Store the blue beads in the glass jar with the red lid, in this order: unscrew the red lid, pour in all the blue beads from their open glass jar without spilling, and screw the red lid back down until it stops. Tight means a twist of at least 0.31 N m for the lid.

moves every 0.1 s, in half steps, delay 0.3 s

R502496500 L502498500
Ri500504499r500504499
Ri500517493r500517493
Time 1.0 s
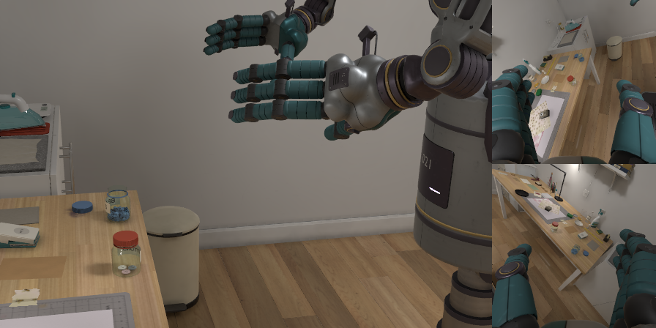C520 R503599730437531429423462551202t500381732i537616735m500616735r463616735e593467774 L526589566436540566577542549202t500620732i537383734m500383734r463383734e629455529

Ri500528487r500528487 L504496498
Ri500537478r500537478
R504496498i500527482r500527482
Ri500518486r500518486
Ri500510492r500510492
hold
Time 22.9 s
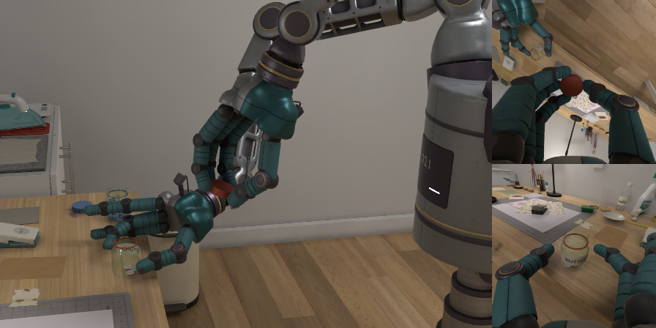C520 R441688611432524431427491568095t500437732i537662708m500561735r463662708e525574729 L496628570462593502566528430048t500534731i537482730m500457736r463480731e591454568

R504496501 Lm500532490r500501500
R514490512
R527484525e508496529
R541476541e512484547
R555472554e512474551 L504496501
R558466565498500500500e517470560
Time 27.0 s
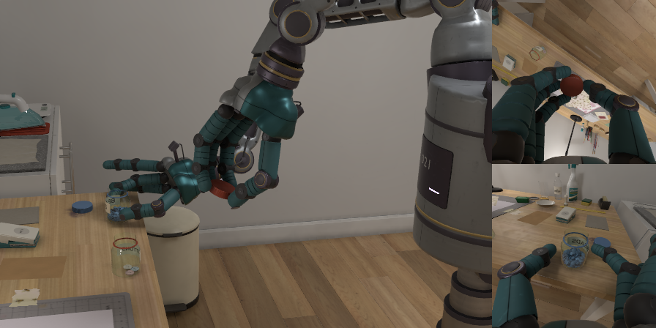C520 R424688683413524458455492589083t500443731i537664706m500554735r463664706e538569759 L496628571462593502566528430048t500534731i537482730m500458736r463480731e591454568

Rt500508500m500492500
Rt500512500m500488500 L504498498
Rt500512500m500488500
Rt500511500m500488500
Rt500511500m500501500
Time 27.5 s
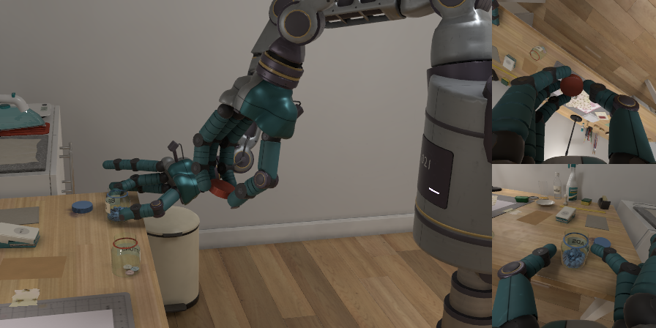C520 R424688683412524458455492589075t500446732i537664706m500549735r463664706e537569758 L496628571462593502566528430048t500534731i537482730m500458736r463480731e591454568

Rt500504499i500498502m500492498r500498502
Rt500513496i500493506m500475492r500493506
Rt500521493i500490508m500458485r500490508
Rt500525492i500490508m500457484r500490508
R504492500t500527492i500490508m500457485r500490508
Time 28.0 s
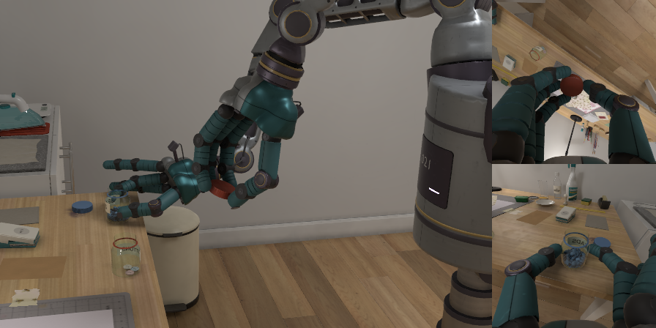C520 R424688683412524458455492589060t500456732i537663707m500544735r463663707e537569758 L496628570462593502566528430048t500534731i537482730m500458736r463480731e591454568

R504476498t500527491i500490507m500458485r500490507e500490504
R502454498i500489507r500489507e504470514
R503428494500500498500i500489507r500489507
R506412485497498492500i500489506r500489506
R510402469494498487500i500489506r500489506
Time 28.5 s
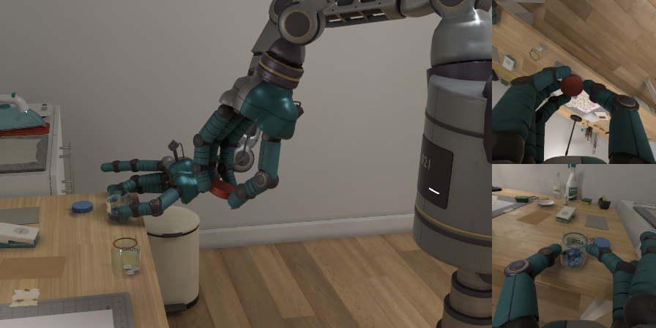C520 R424686683412524458455491589057t500456732i537647720m500541734r463647720e538566760 L496628570462593502566528430048t500534731i537482730m500458736r463480731e591454567

R516404454491496479500i500489506r500489506
R524418433488494471500i500491505r500491505e497396490
R530434418486494465500i500492504r500492504e498408484 Lt500481494m500533488
R535458409483494462500
R538474403483492462500
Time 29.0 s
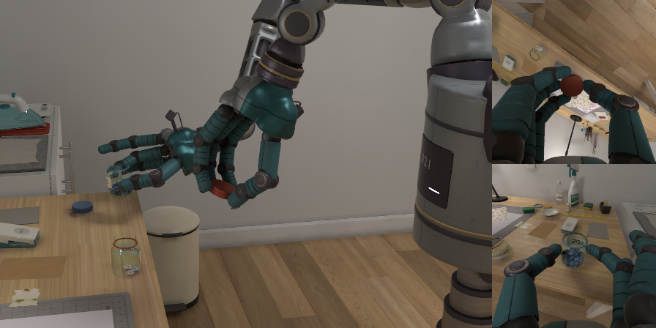C520 R427664676417534456454502589057t500456732i537630729m500541734r463630729e537537761 L496628570462593502566528430048t500534731i537482730m500458736r463480731e591454567

R540484400485492460500e491466473
R538484401485494460500e488478471 L502496500
R538484403483494460500e483478460
R540486402483492460500e481488458
R538486403485492462500
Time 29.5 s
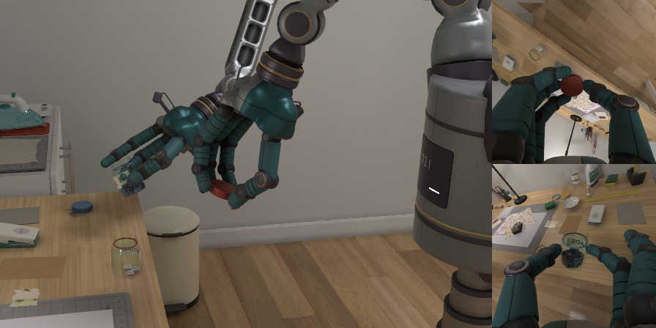C520 R437657651435555447458532585057t500456732i537625732m500541734r463625732e535522754 L496628570462593502566528430048t500534732i537482730m500458735r463481731e591454568

R539488405485494462500
R539490405485494460500
R535494409483494460500
R525506426483494462500e490628513
R516522448481496464500
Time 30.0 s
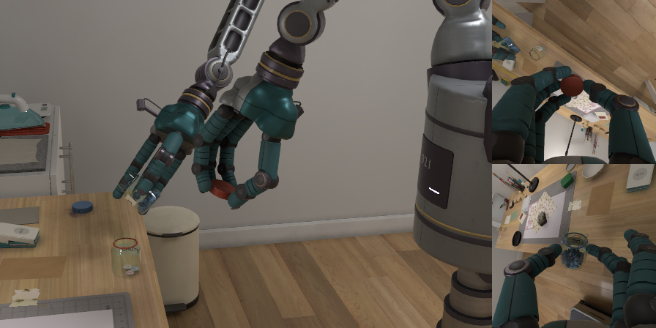C520 R449656624462566435472559576057t500456732i537624732m500541734r463624732e531525747 L496628570462593502566528430048t500534732i537482730m500458735r463481731e591454568

R505534471482496468500
R500538484482496472500e506648499
R499532492485498478500e509624495
R501526494490500483500e509594489
R501512496
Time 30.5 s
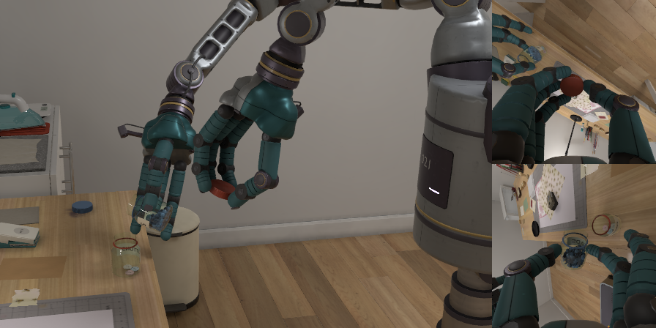C520 R454661609490566426494574567057t500456731i537624732m500541734r463624732e530556748 L496628570462593502566528430048t500534732i537482730m500458735r463481731e591454568

R502502498498502500500
hold
hold
hold
hold
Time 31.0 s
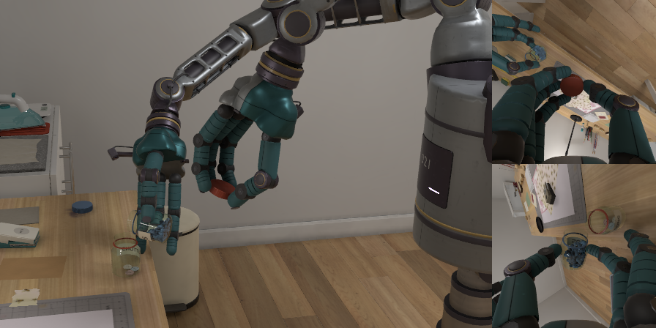C520 R454666608498562422502578562057t500456731i537624732m500541734r463624732e531568747 L496628570462593502566528430048t500534732i537482730m500458735r463481731e591454568

hold
hold
hold
hold
R502498498499506492500
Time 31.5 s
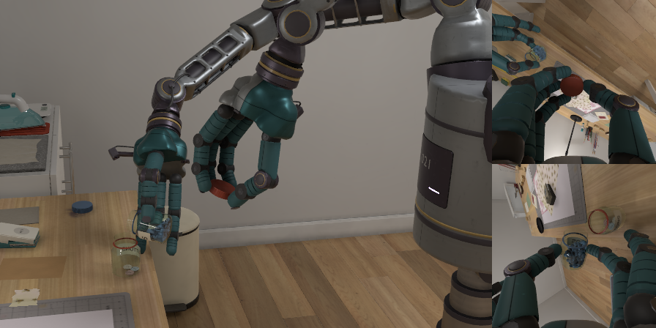C520 R454666608497562422502578562057t500456731i537624732m500541734r463624732e531567747 L496628570462593502566528430048t500534732i537482730m500458735r463481731e591454568

R500500496498514486500e497516490
R497498494498516484500e499520492
R495496495498514482500
R493494495496514482500
R493496495494514483500
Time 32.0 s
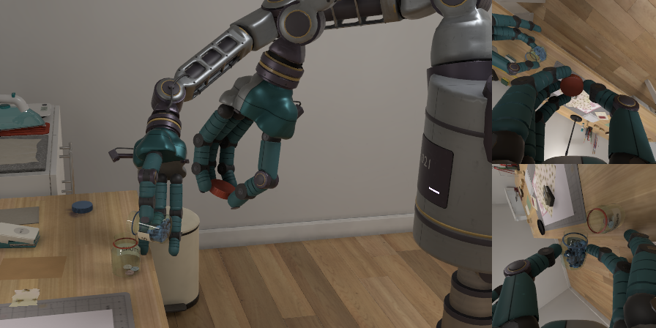C520 R453666607496562421511578561057t500456731i537624732m500541734r463624732e531569747 L496628570462593502566528430048t500534732i537482730m500458735r463481731e591454568

R494496497492514483500e505536493
R494496499492514483500e510546497
R492496499492514483500
R494494499492514483500
R494492497492514483500e507536493
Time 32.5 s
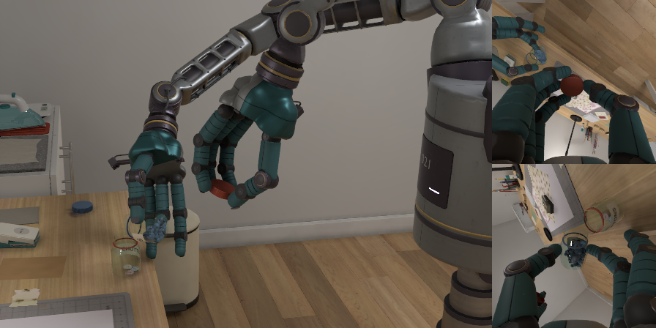C520 R451666606497558419533577554057t500456731i537624732m500541734r463624732e532574746 L496628570462593502566528430048t500534732i537482730m500458735r463481731e591454568

R494496499492512485500e511546493
R498498500495508491500
R500496500
hold
hold
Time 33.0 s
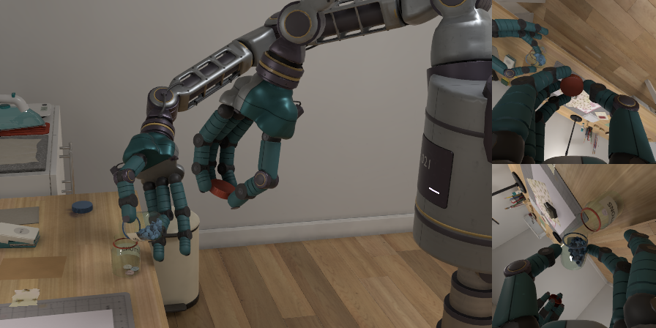C520 R449666606496553416552573544057t500456731i537624732m500541734r463624732e534582746 L496628570462593502566528430048t500534732i537482730m500458735r463481731e591454568

hold
hold
hold
R502496500495502495500
R500496498493504491500
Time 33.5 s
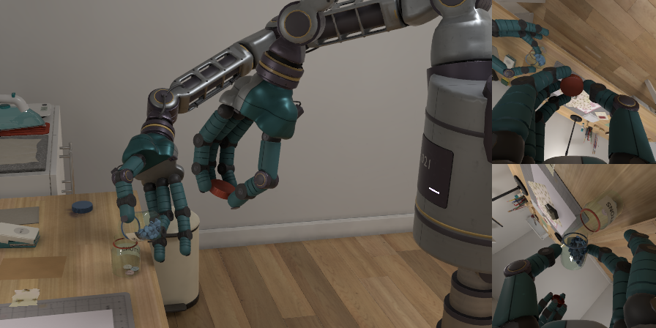C520 R448666606496553415552574543057t500456731i537624732m500541734r463624732e534582746 L496628570462593502566528430048t500534732i537482730m500458735r463481731e591454568

R498496500493504491500
R500496500493504491500e506536487
R500496500493506491500
R498496500493506491500e509536489
R496494502493506491500
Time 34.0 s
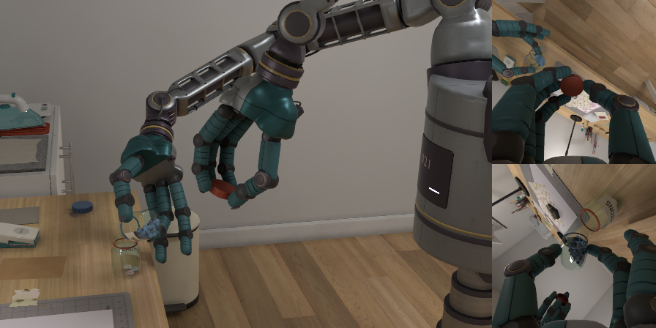C520 R448665606497549413558572539057t500456731i537624732m500541734r463624732e536587745 L496628570462593502566528430048t500534732i537482730m500458735r463481731e591454568

R496496502493506491500
R498496500493506491500
R498496500493506491500
R498494502493506491500
R498494502493504491500
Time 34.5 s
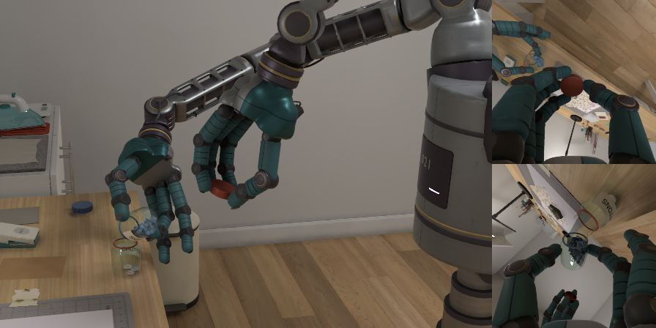C520 R447665606497544410567568531057t500456731i537624732m500541734r463624732e538593744 L496628570462593502566528430048t500534732i537482730m500458735r463481731e591454568

R498494500493504491500
R498494500493504491500
R496494500493506491500
R496496502495506491500
R498496502495504489500
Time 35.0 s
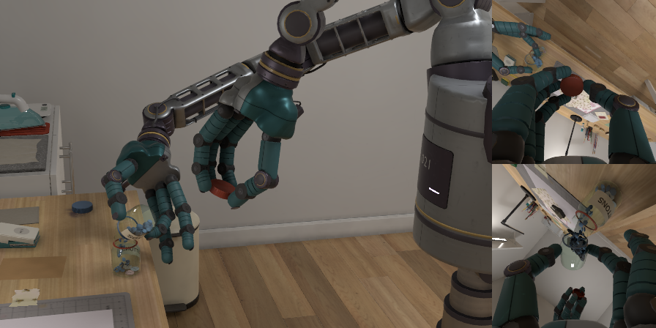C520 R446665606497538408574563523057t500456731i537624732m500541734r463624732e539596743 L496628570462593502566528430048t500534732i537482730m500458735r463481731e591454568

R500494500493504489500
R498496500493504491500
R498496502493504491500e506524481
R498494502493504491500
R498496502493504491500e506526479
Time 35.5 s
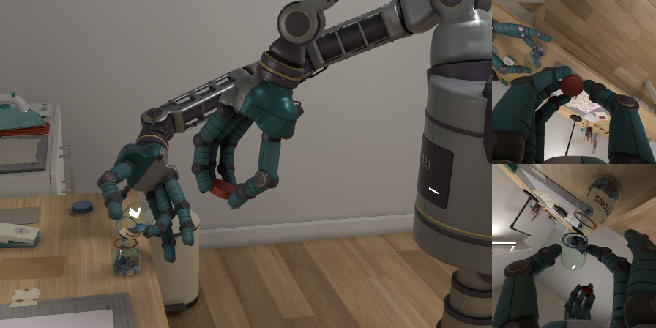C520 R444664607496533406581556516057t500456731i537624732m500541734r463624732e540600741 L496628570462593502566528430048t500534732i537482730m500458735r463481731e591454568

R498496502493504491500
R498496500495504491500
R498494500495504491500
R498494500495504489500
R498496502495502489500
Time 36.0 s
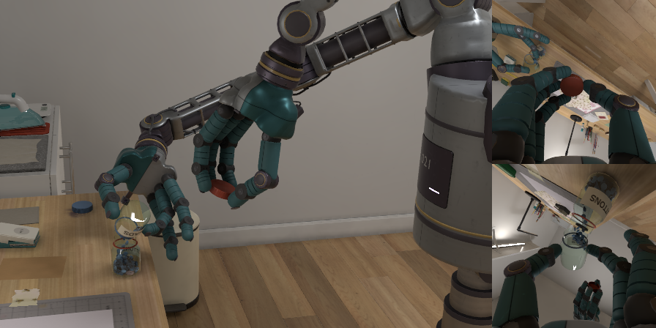C520 R443664607496527404587548510057t500456731i537624732m500541734r463624732e541605738 L496628570462593502566528430048t500534732i537482730m500458735r463481731e591454568

R498498502495502491500
R498498500495504491500
R498496502495504491500
R498496502495502491500
R498496502497502490500
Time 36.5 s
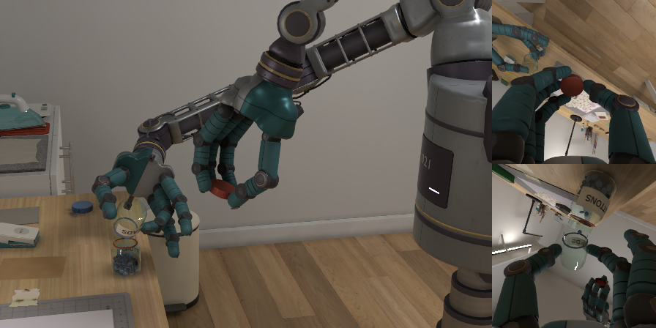C520 R442664608496523403592539506057t500456731i537624732m500541734r463624732e541607736 L496628570462593502566528430048t500534732i537482730m500458735r463481731e591454568

R500496500497502494500
hold
R504496500500500500500
hold
hold
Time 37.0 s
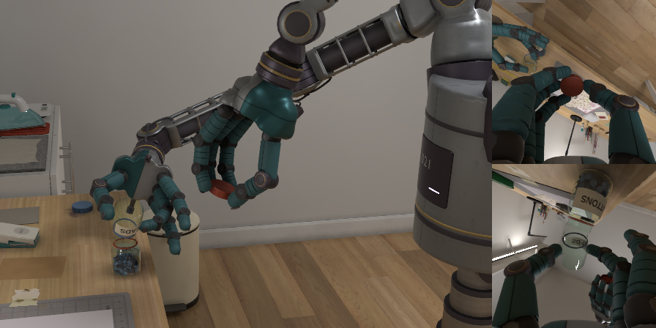C520 R441664608496519402595532502057t500456731i537624732m500541734r463624732e541608734 L496628570462593502566528430048t500534732i537482730m500458735r463481731e591454568

hold
hold
hold
R502486500507498509500
R502474500512498519500
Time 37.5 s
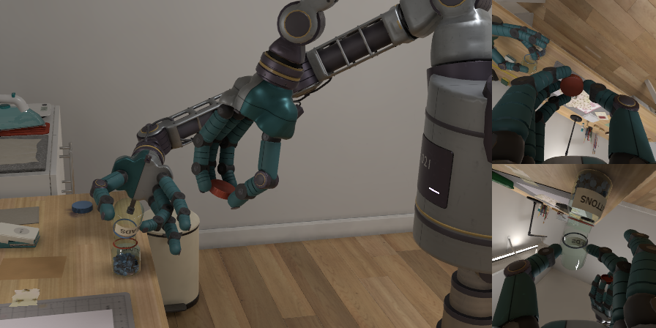C520 R441664608496520402595532503057t500456731i537624732m500541734r463624732e541607734 L496628570462593502566528430048t500534732i537482730m500458735r463481731e591454568

R504460500520496530500
R504456501527494537500
R501454510529492543500
R499464524530492545500
R495474541530492545500
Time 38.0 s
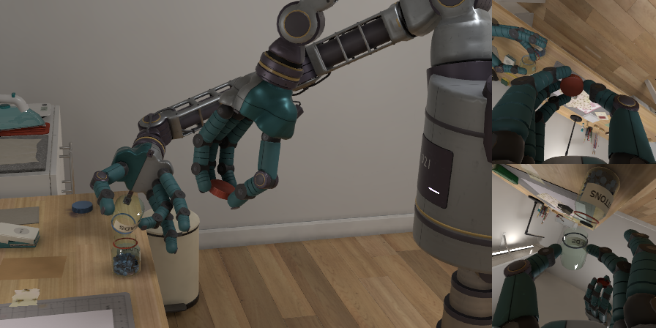C520 R441659608494529405588547509057t500456731i537624732m500541734r463624732e541599743 L496628570462593502566528430048t500534732i537482730m500458735r463481731e591454568

R492484551532492544500
R491490560531492542500
R491492562529492543500
R490494564529492543500
R490496564531492542500
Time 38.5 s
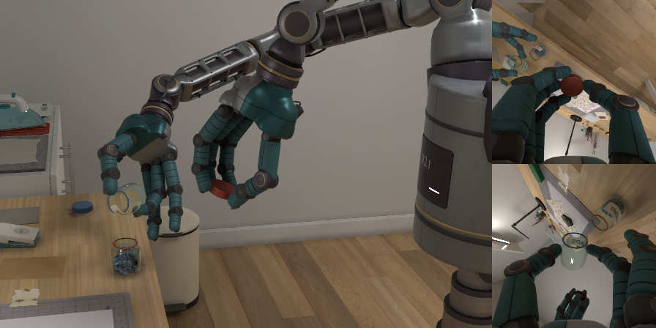C520 R438654618481551416559574532057t500456731i537624732m500541734r463624732e541579759 L496628570462593502566528430048t500534732i537482730m500458735r463481731e591454568

R489496562531492542500
R491496560529492543500
R495496545522494532500
R498496531516498518500
R498498520514498512500
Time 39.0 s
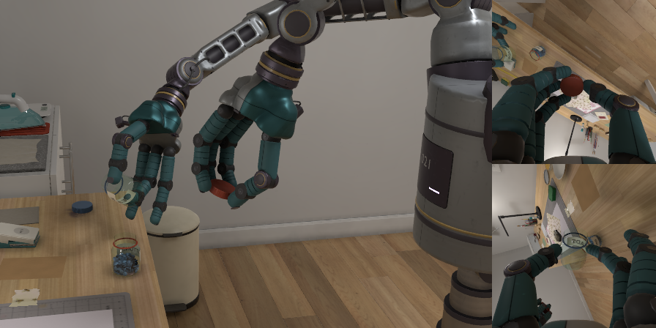C520 R434655636462561430521579557057t500456731i537624732m500541734r463624732e543557769 L496628570462593502566528430048t500534732i537482730m500458735r463481731e591454568

R498496516512498515500
R504498514512496513500e463382428
R501492522516496516500e463382412
R498494531521498522500e472406417 L504496498
R491494541523500525500e477428424
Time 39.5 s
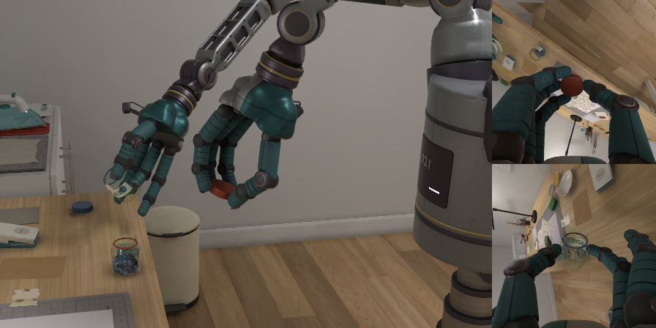C520 R432655644451560436503574567057t500456731i537624732m500541734r463624732e537531760 L496628571462593502566528430048t500534732i537482730m500458735r463481731e591454568

R491498543523498527500
R492502551528496535500
R491502558531494541500 L502498500
R488502564534496544500e480502454
R490510564534496544500
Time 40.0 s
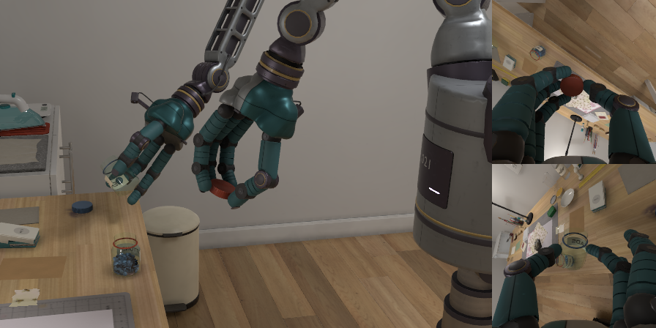C520 R430655655439556444484560578057t500456731i537624732m500541734r463624732e532513743 L496628570462593502566528430048t500534732i537482730m500458735r463481731e591454567

R491522562532496544500
R493542555532496544500
R492570551529498543500
R493590543525498537500
R498596534520498530500
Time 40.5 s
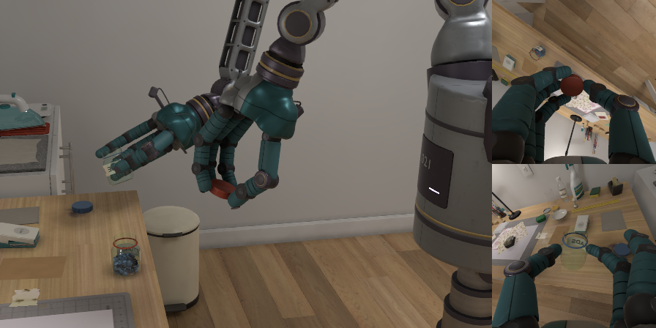C520 R426658673421540454460522589057t500456731i537624732m500541734r463624732e527520736 L496628570462593502566528430048t500534732i537482730m500458735r463481731e591454568

R501590524513500521500
R503576510505504511500
R506562499502504502500
R505544495
R505526495
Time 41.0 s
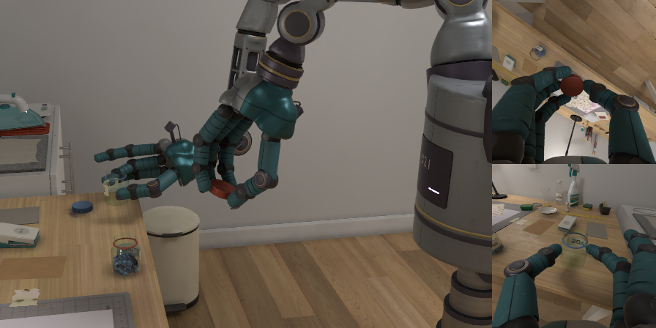C520 R423680683413524456453492588057t500456731i537624732m500541734r463624732e524553734 L496628571462593502566528430048t500534732i537482730m500458735r463481731e591454568

R506510497
hold
hold
R502498498
hold
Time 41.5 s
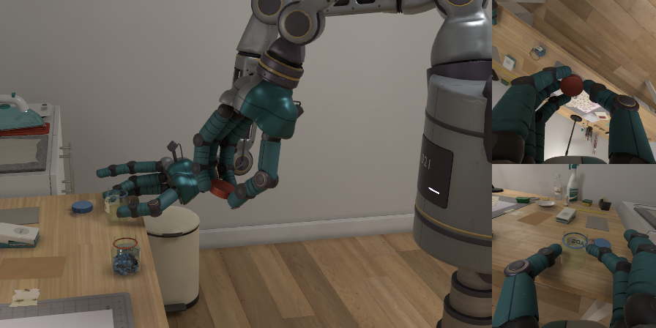C520 R424689683413524457454492589057t500456731i537624732m500541734r463624732e524559733 L496628571462593502566528430048t500534732i537482730m500458735r463481731e591454568

hold
hold
hold
R502496500
hold
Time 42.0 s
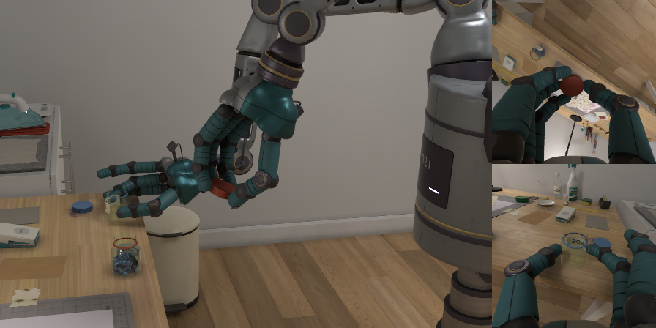C520 R424689683413524458455492589057t500456731i537624732m500541734r463624732e524559733 L496628571462593502566528430048t500534732i537482730m500458735r463481731e591454568

hold
hold
hold
hold
hold
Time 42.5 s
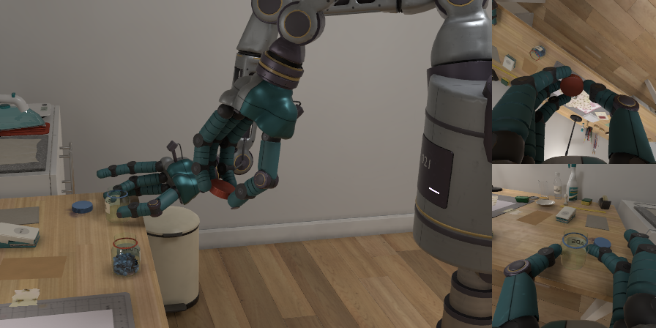C520 R424689683413524458455492589057t500456731i537624732m500541734r463624732e524559733 L496628570462593502566528430048t500534732i537482730m500458735r463481731e591454568

hold
hold
Rt500515496m500476493
Rt500501500m500497500
Rt500499500m500501500
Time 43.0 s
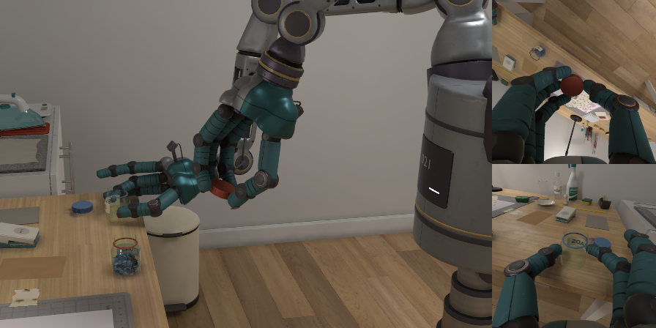C520 R424689683413524458455492589057t500456731i537624732m500541734r463624732e524559733 L496628570462593502566528430048t500534732i537482730m500458735r463481731e591454568

Rt500499500m500501500
Rt500498500m500501500
Rt500498500m500501500
Rt500492500i500515493m500508500r500515493
Rt500485500i500522488m500515500r500522488
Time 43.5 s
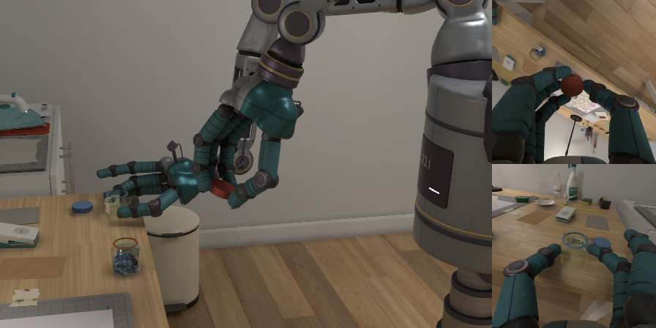C520 R424689683413524458455492589062t500454732i537624732m500544734r463624732e524559733 L496628571462593502566528430048t500534732i537482730m500458735r463481731e591454568

Rt500484500i500522487m500515500r500522487
Rt500489500i500521486r500521486
Rt500495500i500518487r500518487
Ri500513490r500513490
Ri500507494r500507494
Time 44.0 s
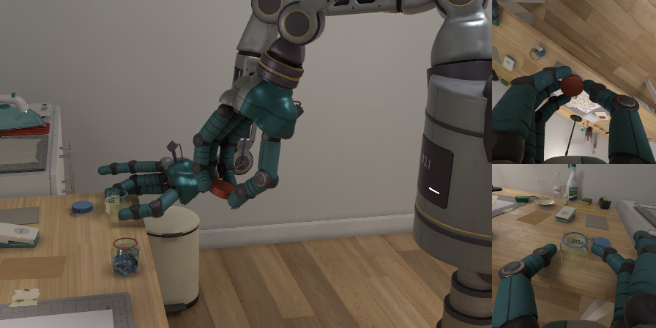C520 R424689683413524458455492589091t500439732i537647720m500558735r463647720e524559733 L496628571462593502566528430048t500534732i537482730m500458735r463481731e591454568

hold
Rr500502498
Ri500501499
R510492503
R525488509500500502500
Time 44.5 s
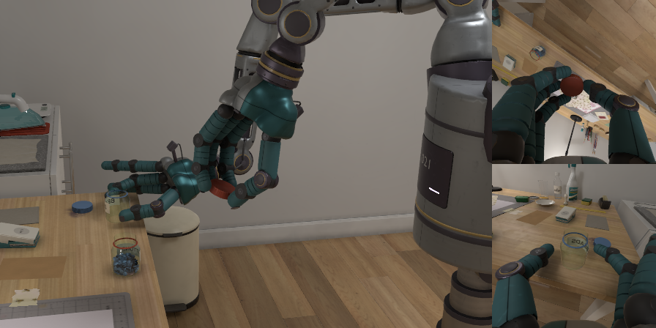C520 R424689683413524458455492589095t500437732i537663707m500560734r463663707e524559733 L496628571462593502566528430048t500534732i537482730m500458735r463481731e591454568

R545480519
R566472530
R581466532
R589464521498496500500
R583466490498490502500
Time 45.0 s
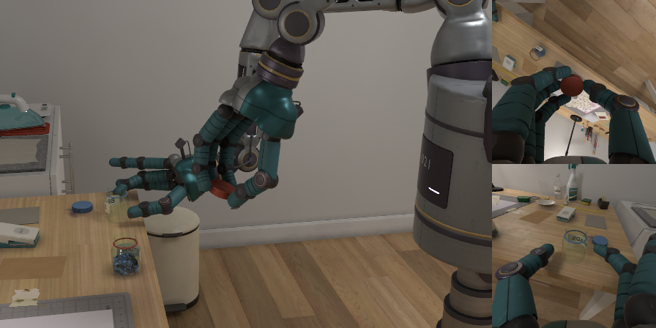C520 R433685688412524459455491589095t500437732i537663708m500560735r463664707e525554737 L496628571462593502566528430048t500534732i537482730m500458735r463481731e591454568

R564476450498486502500
R544486416498482502500 L502498498
R530490400498480502500
R524492396498480502500
R522492397498482500500
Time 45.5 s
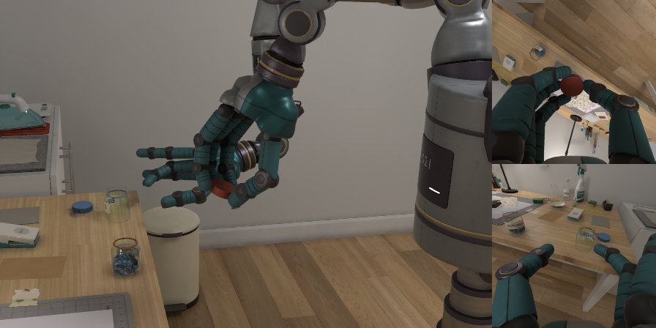C520 R452679681416525452448491585095t500437732i537663708m500561734r463664707e525546739 L496628570462593502566528430048t500534732i537482730m500458735r463481731e591454567

R524492396498482500500
R526492396500482500500
R524492398500482500500
R520494399500482498500 L502496500
R509500406500486498500
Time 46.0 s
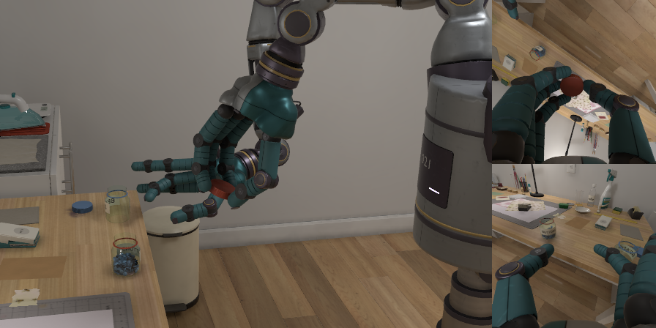C520 R458678652425523439435491576095t500437732i537663708m500561734r463664707e522547728 L496628570462593502566528430048t500534732i537482730m500458735r463481731e591454568

R486510419500492500500
R472518439500496500500
R471516461
R481508480
R493500493502500500500
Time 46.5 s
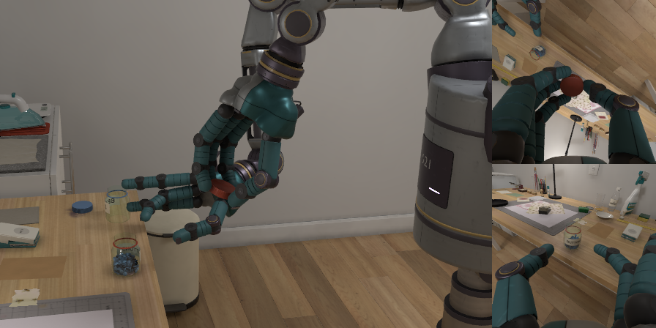C520 R457680629431523431428492569095t500437732i537663708m500561734r463664707e519551715 L496628570462593502566528430048t500534732i537482730m500458735r463481731e591454568

hold
hold
hold
L502498500
hold
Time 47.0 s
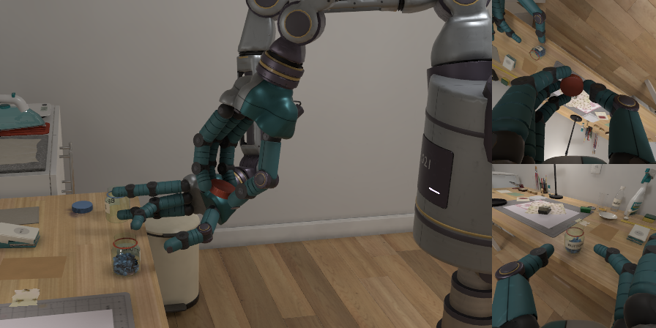C520 R455682626432523431428492568095t500437732i537663708m500561734r463664707e519552713 L496628570462593502566528430048t500534732i537482730m500458735r463481731e591454568

R502498502
R502498502
hold
Lm500532489r500502499
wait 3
R491502489t500505500m500495500
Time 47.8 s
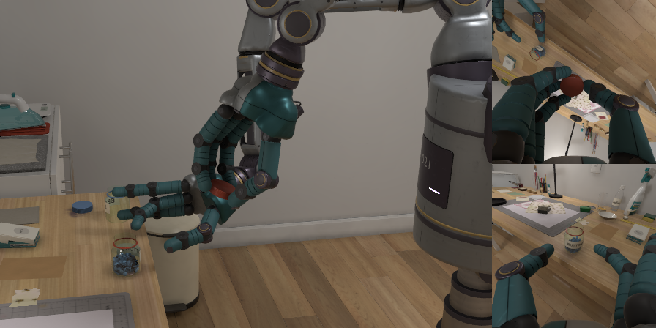C520 R455682626432524431428491569095t500437732i537663708m500561734r463664707e519553713 L496628570462593502566528430048t500534732i537482730m500458735r463481731e591454568

R479508476
R467514464t500505500m500495500
R461516458502500498500t500506499i500500499m500491499r500497502
R461516458t500502500i500502498m500499500r500499500
R465510464i500504496r500501499
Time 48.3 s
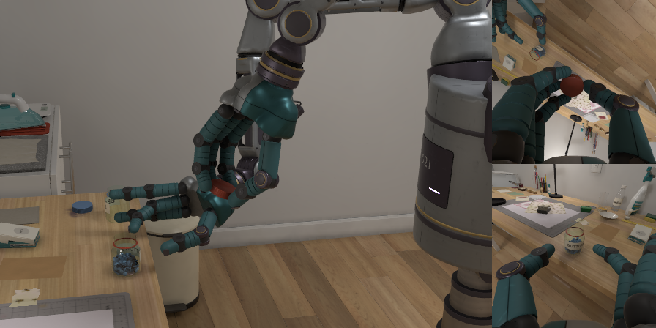C520 R451684623432523430427492568088t500440732i537663708m500557735r463664707e519556710 L496628570462593502566528430048t500535732i537482730m500458735r463481731e591454568

R474506471i500504496
R481502480i500505495m500501500
R491500491i500506495
Ri500506494
Ri500504496
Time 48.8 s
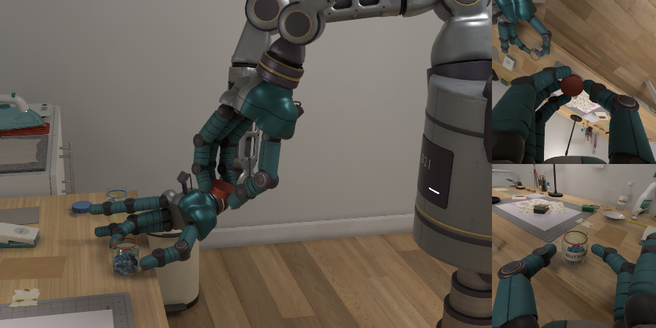C520 R442688613433524430427492568084t500443732i537660711m500555734r463664706e519561703 L496628570462593502566528430048t500535732i537482730m500458735r463481731e591454568

hold
R502496498
hold
R502496498
hold
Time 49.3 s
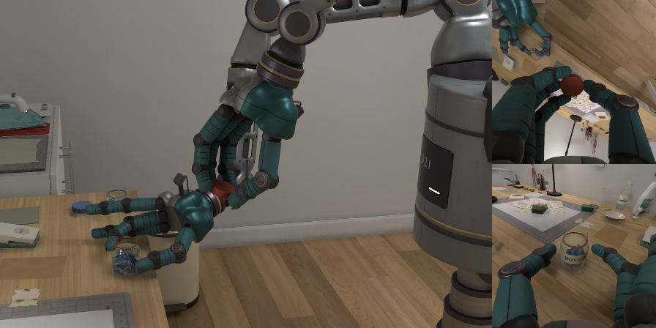C520 R441689612432525431427492568084t500443732i537664706m500555734r463664706e518561703 L496628570462593502566528430048t500535732i537482730m500458735r463481731e591454568

hold
R502496500
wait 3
Rt500505500m500495500
Rt500511500m500489500
Rt500512500m500488500
Rt500512500m500488500
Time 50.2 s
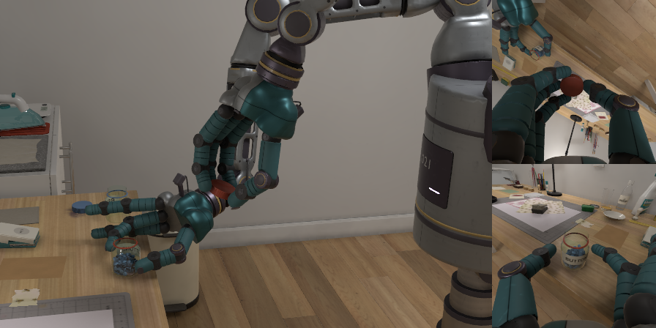C520 R441689612432525431427492568082t500444732i537664706m500554734r463664706e518561703 L496628570462593502566528430048t500535732i537482730m500458735r463481731e591454568

Rt500512500m500488500
Rt500504499i500499501m500494498r500499501
Rt500513496i500492507m500478493r500492507
Rt500522492i500490508m500463486r500490508
R502486500t500526491i500490508m500459485r500490508 L495496509
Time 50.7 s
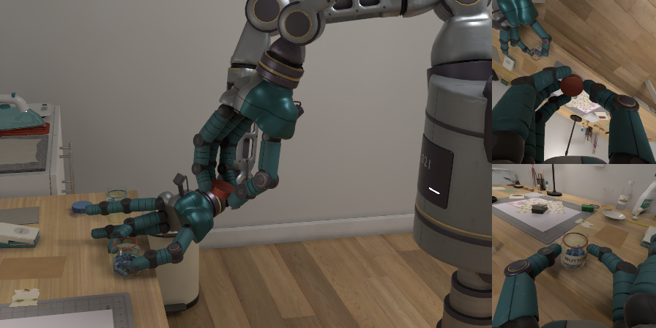C520 R441689612432525431427492568059t500456733i537664706m500543736r463664706e518561703 L496628570462593502566528430048t500535732i537482730m500458735r463481731e591454568

R502470500t500528491i500490508m500458485r500490508 L483494522
R502450500500500502500i500490507r500490507 L465494541r500501500
R502436500i500489507r500489507 L449492557
R506434499499500510500i500489507r500489507 L438490566
R514438498499500522500i500489506r500489506 L432490573
